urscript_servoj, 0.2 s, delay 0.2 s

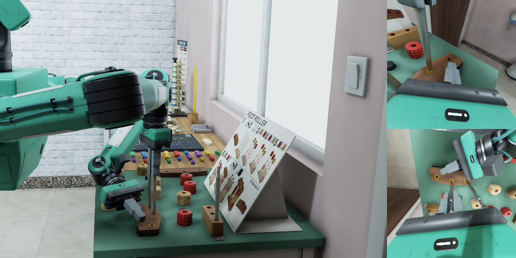R joints 107 32 -99 116 -77 84 -120, 478 -81 150, 0 0 -100, -38 92 0, 11. L joints 97 9 -131 127 -11 -62 -62, 443 -116 32, 57 -72 -39, -79 -62 -1, 0. Torso joints 499. Camera 499 -1319 523, 6 98 -20, 100 -6 3
servoj([1.8597, 0.5525, -1.7288, 2.0230, -1.3517, 1.4621, -2.0950]) # right
rq_move(230) # right
servoj([1.6900, 0.1541, -2.2821, 2.2190, -0.1992, -1.0792, -1.0748]) # left
rq_move(255) # left
set_torso([0.499])

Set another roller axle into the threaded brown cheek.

servoj([1.9224, 0.5377, -1.8008, 2.0213, -1.3181, 1.4107, -1.2320]) # right
rq_move(255) # right
servoj([1.6924, 0.1496, -2.2853, 2.2137, -0.1789, -1.0662, -1.0760]) # left
set_torso([0.497])
